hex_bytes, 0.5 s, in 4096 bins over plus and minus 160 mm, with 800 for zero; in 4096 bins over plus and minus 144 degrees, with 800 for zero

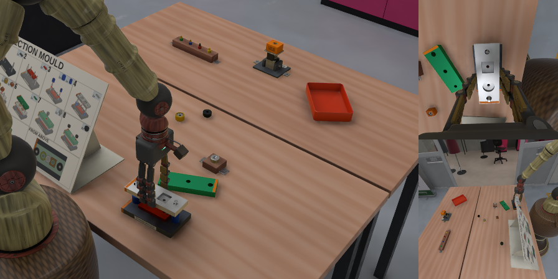R -83 1012 1103, 1 100 -1, -55 0 -84, 56. Base. Camera 1100, 3 61 80, 100 -5 0

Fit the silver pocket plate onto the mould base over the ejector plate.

8057FE90C800800800A56800800800
